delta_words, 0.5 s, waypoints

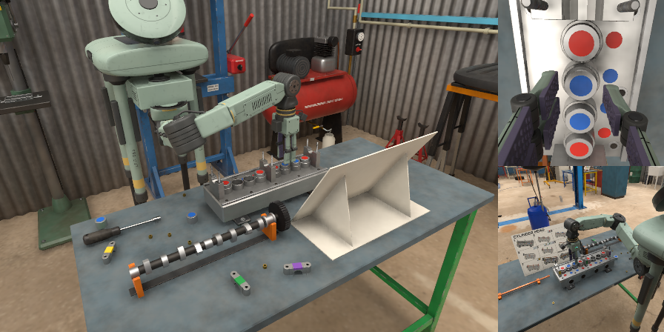R 110 510 1037, 0 100 0, -52 1 86, 41. Base. Camera 652, -1 47 88, 100 3 0

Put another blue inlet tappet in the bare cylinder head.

R left 59 up 79 near 34 ccw 11 open 3 B500500500
